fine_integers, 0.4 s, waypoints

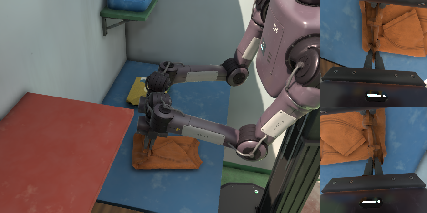R 508 -54 106, 17 1 -99, 99 1 17, 4. L 507 59 106, 17 0 -99, -99 -1 -17, 7. Base. Camera 475 901 987, -1 -77 -64, -100 -1 2
50823,-5449,10614,21311,21430,1839,437,50668,5930,10587,-21360,21241,-1784,673,0,0,0

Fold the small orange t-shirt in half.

50223,-5454,10814,21258,21378,1939,0,50068,5925,10787,-21312,21196,-1882,505,81,-1,0
